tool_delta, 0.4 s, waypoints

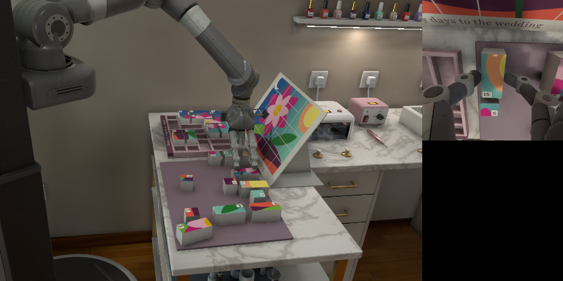R 130 661 1261, 1 100 1, 19 0 -98, 36, tips 0 -31 176, 30 124 157, 0 29 178, -30 124 157. Base. Camera 717, 3 44 90, 100 -6 0

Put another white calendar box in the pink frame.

R500500500500500500482t500509498i500493506m500486496r500491508
